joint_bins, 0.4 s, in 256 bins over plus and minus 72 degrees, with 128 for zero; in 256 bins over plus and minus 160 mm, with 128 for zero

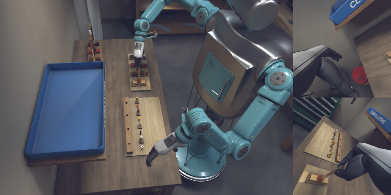R joints 15 92 -37 115 110 -34 -44, 363 -360 186, 1 3 -100, 63 78 3, 0, tips 15 34 124, 16 54 126, 6 45 63. L joints 43 17 -10 108 18 -106 15, 537 247 293, 0 0 -100, -100 0 0, 96, tips 15 12 123, 21 -106 124, 4 -106 125. Torso joints 395. Base. Camera 782 552 1104, -30 -56 -77, -90 43 4

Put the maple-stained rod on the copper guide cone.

128 128 128 128 130 128 126 16 128 123 128 127 133 128 128 128 128 128 128 128 128 128 128 128 255 128 128 128 128 128 128 128 128 128 128 128 128 128
